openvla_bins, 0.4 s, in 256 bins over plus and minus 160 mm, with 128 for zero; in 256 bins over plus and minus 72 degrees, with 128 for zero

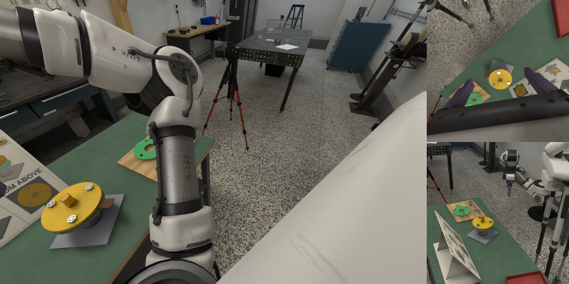R -338 85 184, 0 73 68, -81 40 -43, 110. Base. Camera 574, 0 -73 -68

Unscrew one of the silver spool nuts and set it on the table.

128 128 128 128 128 128 255 135 123 121
